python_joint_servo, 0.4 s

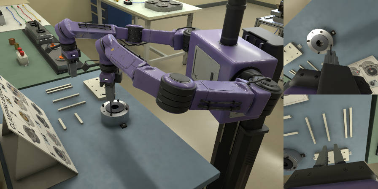R joints 86 39 109 61 -54 -130 -132, 629 -324 123, -1 -1 -100, 32 -95 0, 22. L joints 101 8 89 79 -43 -112 -96, 490 -53 138, 0 -1 -100, 41 91 -1, 4. Torso joints 706. Base. Camera 593 786 680, -22 -82 -53, -97 25 2
right.servo_j([1.500, 0.681, 1.903, 1.059, -0.950, -2.263, -2.305])
right.gripper.move(0.022)
left.servo_j([1.770, 0.138, 1.545, 1.385, -0.743, -1.949, -1.681])
left.gripper.move(0.004)
torso.move(0.706)
base.move(0.000, 0.000, 0.000)

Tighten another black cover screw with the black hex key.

left.servo_j([1.783, 0.136, 1.547, 1.379, -0.727, -1.957, -1.680])
left.gripper.move(0.000)
